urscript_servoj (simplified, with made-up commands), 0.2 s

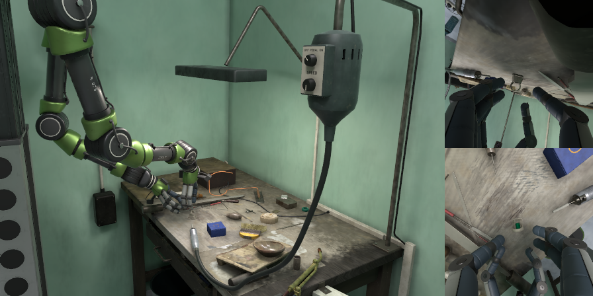R joints -33 10 69 20 -43 150, 486 73 69, 0 0 -100, -59 -80 0, 46, tips 0 -32 145, 12 31 147, -12 31 147. L joints -8 -17 76 -74 -9 -26, 453 113 40, 57 -60 -56, 62 76 -18, 45, tips 0 32 146, 12 -31 146, -12 -31 147. Torso joints 762. Base. Camera 83 -1252 645, 36 90 -25, 93 -37 1
right: servoj([-0.5765, 0.1778, 1.2089, 0.3404, -0.7509, 2.6102])
right: rq_move(163)
right: set_thumb([0.000, -0.032, 0.145])
right: set_index([0.012, 0.031, 0.147])
right: set_middle([-0.012, 0.031, 0.147])
left: servoj([-0.1451, -0.2959, 1.3313, -1.2937, -0.1634, -0.4522])
left: rq_move(163)
left: set_thumb([0.000, 0.032, 0.146])
left: set_index([0.012, -0.031, 0.146])
left: set_middle([-0.012, -0.031, 0.147])
set_torso([0.762])
set_base([0.000, 0.000, 0.0000])

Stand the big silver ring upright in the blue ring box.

right: servoj([-0.5663, 0.1925, 1.1539, 0.3852, -0.7269, 2.5399])
right: rq_move(181)
right: set_thumb([0.000, -0.025, 0.143])
right: set_index([0.012, 0.024, 0.145])
right: set_middle([-0.012, 0.025, 0.145])
left: servoj([-0.1451, -0.2957, 1.3314, -1.2922, -0.1634, -0.4536])
left: set_thumb([0.000, 0.032, 0.145])
set_base([0.000, 0.000, 0.0004])
